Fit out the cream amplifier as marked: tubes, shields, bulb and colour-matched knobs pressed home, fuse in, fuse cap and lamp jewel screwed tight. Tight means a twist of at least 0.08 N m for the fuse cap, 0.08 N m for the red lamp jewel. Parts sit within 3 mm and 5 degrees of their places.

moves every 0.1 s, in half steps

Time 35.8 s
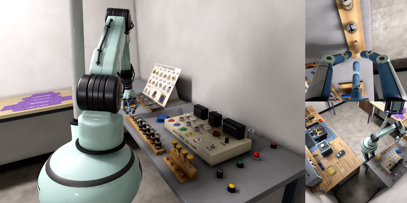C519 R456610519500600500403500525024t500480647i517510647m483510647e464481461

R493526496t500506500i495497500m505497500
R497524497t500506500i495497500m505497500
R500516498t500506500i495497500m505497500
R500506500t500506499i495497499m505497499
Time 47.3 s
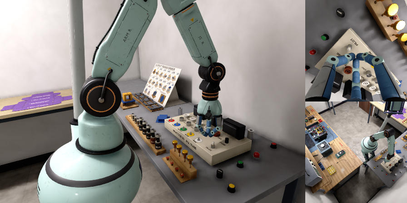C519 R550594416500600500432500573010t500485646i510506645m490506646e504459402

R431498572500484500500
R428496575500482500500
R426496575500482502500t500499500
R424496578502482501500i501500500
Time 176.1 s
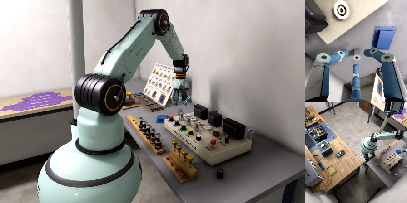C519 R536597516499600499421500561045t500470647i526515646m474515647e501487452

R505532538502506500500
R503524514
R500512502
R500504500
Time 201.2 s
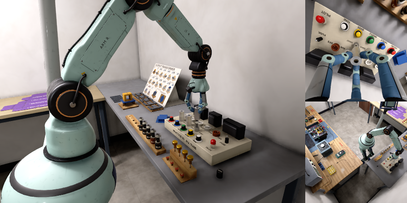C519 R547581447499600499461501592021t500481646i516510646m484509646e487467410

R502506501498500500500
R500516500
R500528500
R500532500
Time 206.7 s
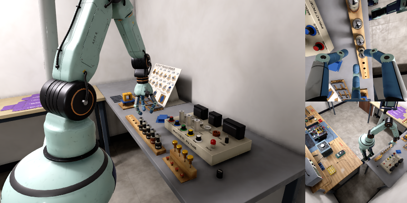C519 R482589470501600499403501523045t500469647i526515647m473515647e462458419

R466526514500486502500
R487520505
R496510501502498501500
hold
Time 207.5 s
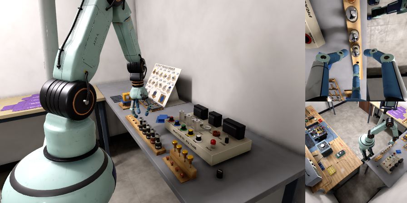C519 R477594472500600500401500516043t500470646i525515647m474515647e462460423

R503528503t500505500i495497500m505497500
R502536501t500505500i495497500m505497500
R500534500t500505500i495497500m505497500
R500528500t500505500i495497500m505497500
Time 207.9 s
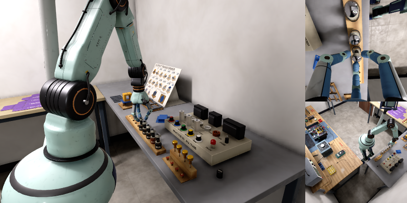C519 R478601472500600500401500516029t500477647i519511647m481511647e464464428

R500516500t500505500i495497499m505497499
R500506500t500501500i498499499m502499499
Rt500505497i490494495m509495495
Rt500511494i482490490m517491491
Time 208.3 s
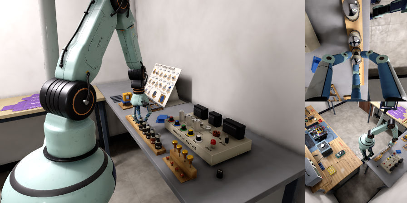C519 R478602472500600500401500516025t500479647i518510647m482510647e465465429

R500502500t500516492i478487487m521488488
Rt500515493m521489488
Ri479488488
R500490500m520490489
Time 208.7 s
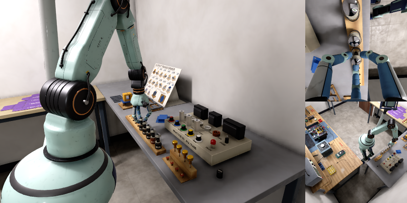C519 R478603472500600500401500516023t500480646i517509646m483509646e465465429

R502472500
R513452503500504500500
R535438508500510500500
R559436513500514500500
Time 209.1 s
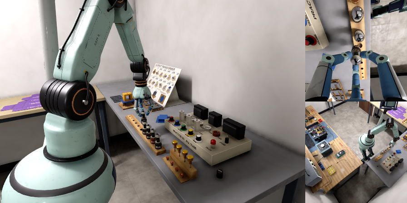C519 R483592473500600500402500521023t500480646i517509646m483509646e463461423

R580440518500518500500
R591448521500520500500
R596452522498522500500
R598456522498524500500
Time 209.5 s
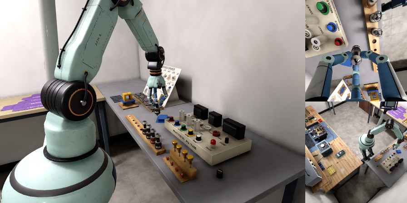C519 R503580478499600500407499536023t500480646i517509646m483509646e468461420

R598458524500524498500
R598464524500522498500
R600468523500522498500
R602482523501524498500
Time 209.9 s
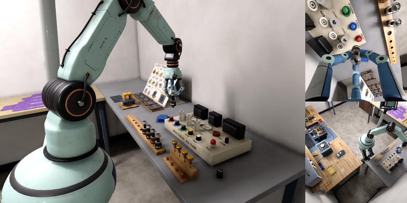C519 R524573483500600499414500551023t500480646i517509646m483509646e476466423

R600498521502524500500
R585522519500520500500
R559546515500514498500
R531554509
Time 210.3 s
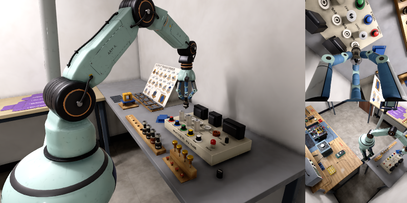C519 R541579487499600499422500562023t500480646i517509646m483509646e486477428

R513546503501502498500m521491489
R504532501
R500514500500502500500
hold
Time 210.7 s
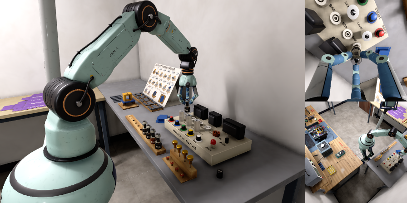C519 R542585487500600500422500563023t500480646i517509646m484509646e489481430

hold
hold
R498504500
R497508503
R497508503
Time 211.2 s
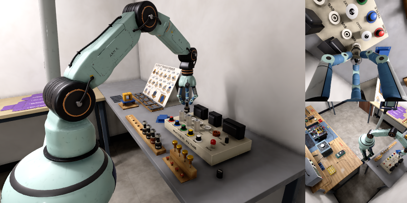C519 R541586487500600500422500563023t500480646i517509646m484509646e489481431

R498506500
R500508498
R500508500
R500506500
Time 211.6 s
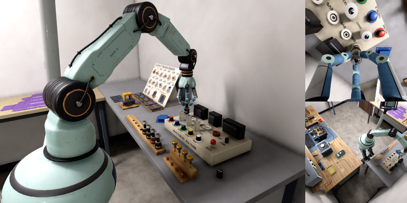C519 R541587487500600500422500563023t500480646i517509646m484509646e489482431

R500506500
hold
hold
hold
R500506500t500522488i469484479m529486481
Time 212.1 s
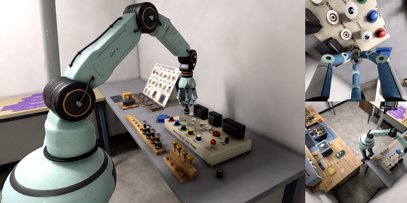C519 R541588487500600500422500563023t500480646i517509646m484509646e489482431

R500514500t500528483i463480470m535482472
R500520500t500528483m536482472
R500520500i463479469
R500524500m536481472
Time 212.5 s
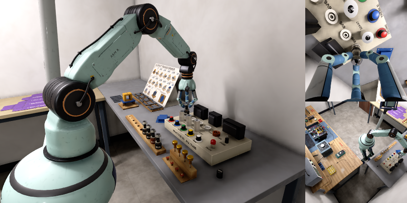C519 R541590487500600500422500563021t500482645i517510646m484509646e490483432

R500528500i464479470
R499530502i464479471m535480472
hold
R500520500
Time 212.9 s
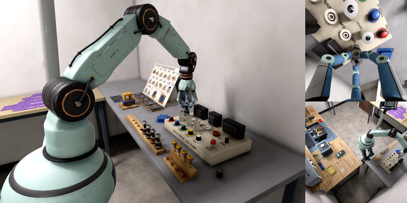C519 R541591487500600500422500563021t500482645i517510645m484509645e490484432

R500510500
R500502500
R500494500
R500494500
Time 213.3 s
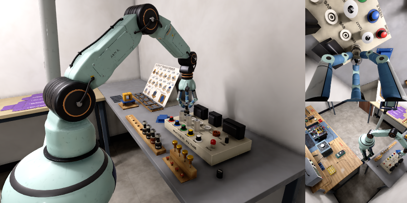C519 R541590487500600500422500563022t500482645i517510646m484509645e490483432

hold
R500494500
hold
Rt500521488i471483480m528484480
R500498500t500508497i489494495m511494495
R500500500t500499500i501500500m499500500
Rt500497500i502501500m497501500
R500502500t500496500i503502500m496502500
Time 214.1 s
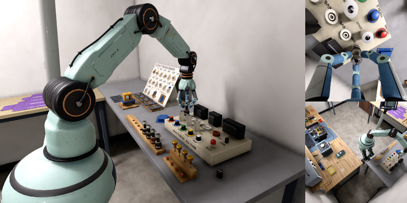C519 R541590487500600500422500563027t500479646i519511647m482510646e490483432

Rt500492500i507504499m493505500
Rt500494501i507504500
Ri504502500
R500494500t500497500i503502500m497502500
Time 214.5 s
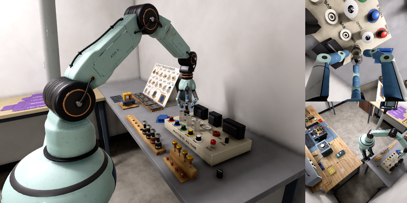C519 R541590487500600500422500563041t500472646i525514646m475514646e490483432

R500476500t500497500
R493462498500498500500i501501500
R479460491500494500500
R461466483500490500500
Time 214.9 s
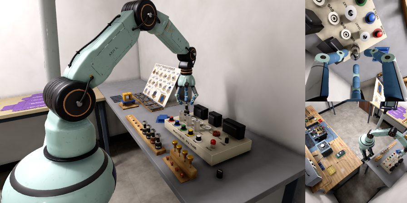C519 R539584486500600500421500561046t500469646i527515646m474515646e487479430

R431482469500484500500
R408498458500478500500
R398506452500474500500
R396510453499474502500
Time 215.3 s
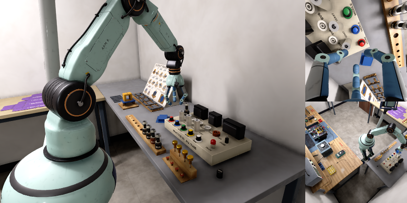C519 R521582478501600500413500549046t500469646i527516646m474515646e477467423

R399514454499474502500
R399518454498474500500
R398520452500476500500
R403520455500476502500
